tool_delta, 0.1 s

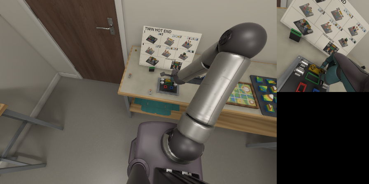R 259 748 504, 2 100 5, 25 -5 97, 4, tips 12 34 124, 17 61 126, 6 44 74, -10 40 65, -21 40 59. Base. Camera 791, 0 88 47, 100 0 0

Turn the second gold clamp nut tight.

R500500500500500500496t504499500i498501500m500500500r500500499l500500500 B500500500
